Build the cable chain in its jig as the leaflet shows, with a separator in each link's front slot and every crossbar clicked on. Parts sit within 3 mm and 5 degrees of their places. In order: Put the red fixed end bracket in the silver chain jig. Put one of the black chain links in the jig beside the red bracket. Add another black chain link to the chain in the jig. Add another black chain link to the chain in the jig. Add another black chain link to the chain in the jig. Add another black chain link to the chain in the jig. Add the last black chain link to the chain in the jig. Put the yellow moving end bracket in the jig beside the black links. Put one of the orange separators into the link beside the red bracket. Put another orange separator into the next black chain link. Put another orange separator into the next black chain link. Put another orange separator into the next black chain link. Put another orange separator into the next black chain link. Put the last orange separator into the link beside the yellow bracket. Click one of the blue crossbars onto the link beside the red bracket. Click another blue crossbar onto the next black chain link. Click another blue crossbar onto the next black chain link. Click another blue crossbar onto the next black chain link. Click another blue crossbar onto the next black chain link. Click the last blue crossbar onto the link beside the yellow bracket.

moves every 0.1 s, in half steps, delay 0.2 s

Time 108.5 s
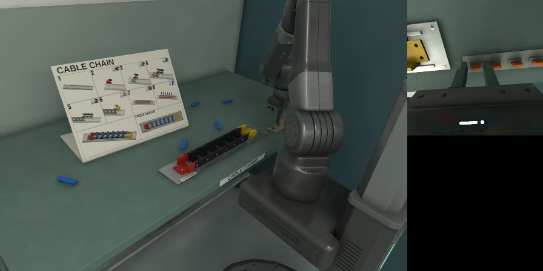C531 R583647517500600500570500571030e572506477

hold
hold
hold
hold
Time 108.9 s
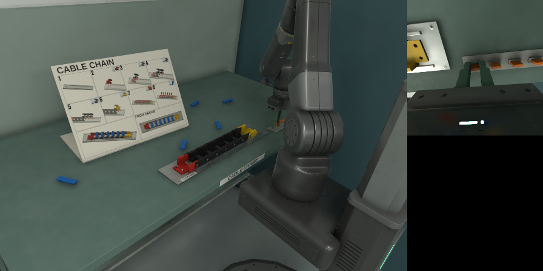C531 R583647517500600500570500571017e572506477

hold
R498490499
R498478499
R497460495
R491446489
R477442478498500499500
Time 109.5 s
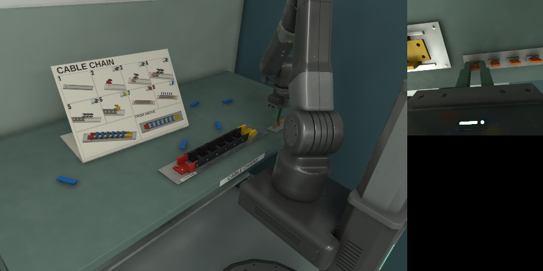C531 R582642517500600500570500571017e572503473

R460446464497500497500
R438458446494500495500
R423472430494500495500
R414486422494500495500
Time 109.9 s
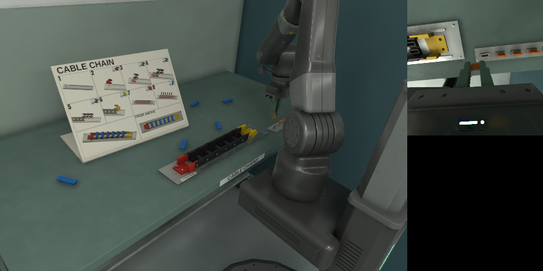C531 R572631508503600498570499571017e570497458

R409494419491500495500
R406500419491498495500
R408500417491498495500
R408500417492500494500
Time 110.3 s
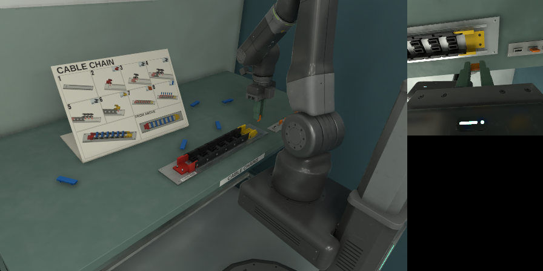C531 R555629493508599494570499571017e563494447

R408500417492500494500
R406500419491500495500
R406500419491500495500
R406500419491500495500
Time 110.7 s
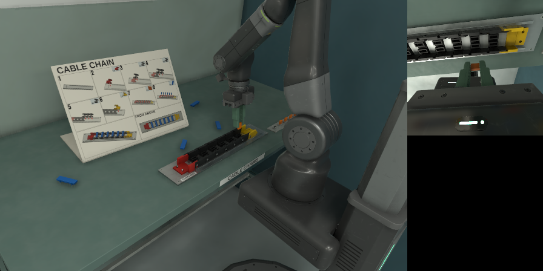C531 R536629476513598489570499572017e556494440

R408502417491500495500
R414506425493500496500
R425512434493500496500
R441522448494500498500
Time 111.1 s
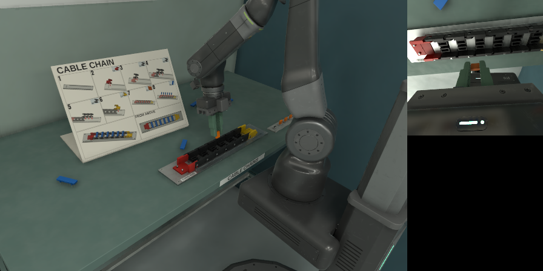C531 R517630459518597485569499572017e547496435

R457530461494500498500
R472536477
R488538490
R495534496
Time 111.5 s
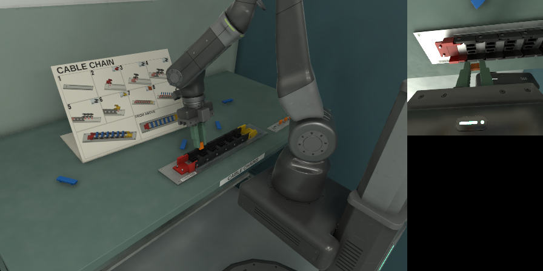C531 R507636450520596481569499572017e536500434

R500528500
R502518501
R502510501
R503504500
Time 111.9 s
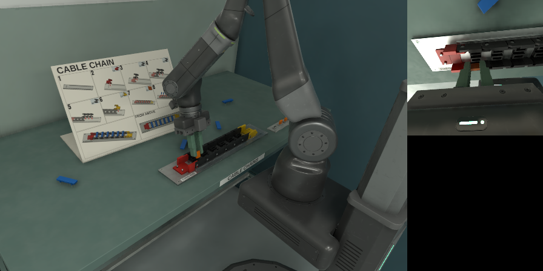C531 R506642450520596481569500572017e530503435

hold
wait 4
R503500503
hold
hold
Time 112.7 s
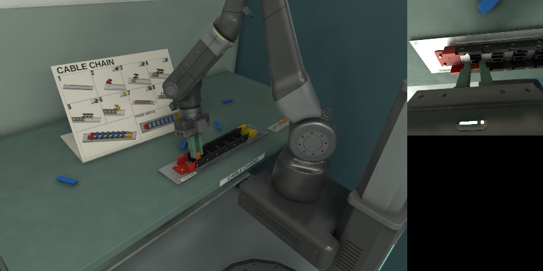C531 R506642450520596481569500572017e529504435

R503498500
hold
hold
R503502500
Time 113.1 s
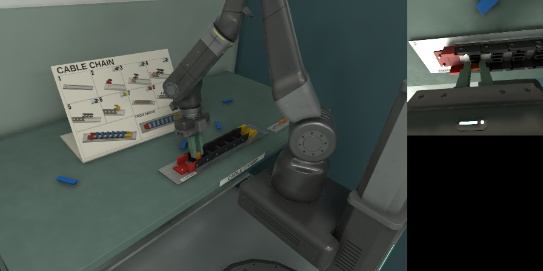C531 R507642450520596481569500572017e529504435

R503506500
R503508500
R502506501
R500504503
R497502503
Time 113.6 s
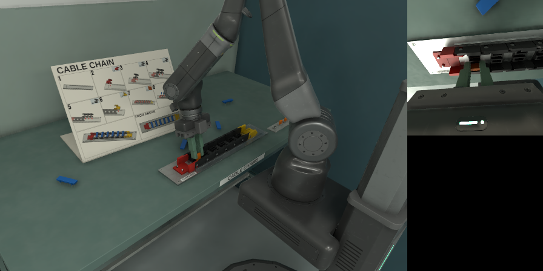C531 R507644450520596481569500572017e528504436

R497500503503500503500
R499500502506500508500
R499502502513500513500
R500502500517500517500
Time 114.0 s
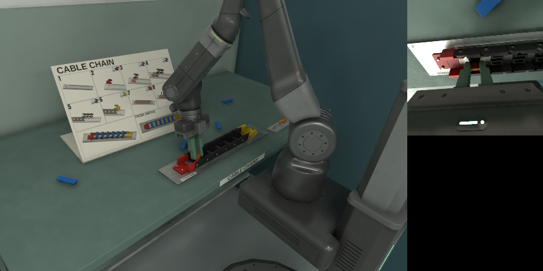C531 R507644450519597482569500572017e528504435

R503504500519500518500
R503506500516500518500
R504506498516500516500
R503504497511500512500
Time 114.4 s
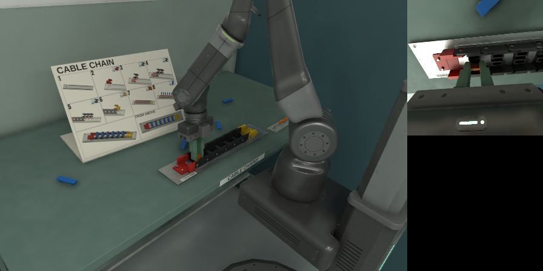C531 R507645450507600494569500572017e532502431

hold
R502502501502500501500
hold
R503502500
